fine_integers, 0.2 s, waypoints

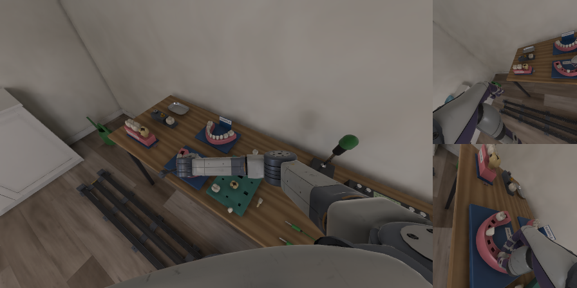R 547 29 68, 2 -15 -99, 100 8 0, 1, tips 15 35 124, 16 59 125, 7 44 66, -10 40 58, -21 39 53. L 372 457 498, 0 0 -100, -100 0 0, 96, tips 15 12 123, 21 -106 124, 4 -106 125, -13 -107 122, -28 -104 102. Base. Head -11 50. Camera 126 -15 744, 64 -12 -76, -19 -98 0
54682,2926,6829,20476,22207,-1553,89,1508,3547,12413,1632,5891,12508,670,4382,6639,-954,4034,5833,-2097,3902,5313,37190,45686,49804,22198,-22225,5,9600,1501,1199,12308,2111,-10567,12423,398,-10620,12530,-1255,-10690,12154,-2815,-10437,10222,0,0,0,-1934,8665

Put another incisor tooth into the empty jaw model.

54804,2952,8620,20025,22589,-1519,53,1715,5116,11866,1855,4394,11942,669,4381,6372,-963,4093,5712,-2061,3996,5209,37203,45695,49786,22192,-22229,1,9600,1501,1199,12308,2111,-10567,12423,398,-10620,12530,-1255,-10690,12154,-2815,-10437,10222,-11,-2,6,-1916,8663
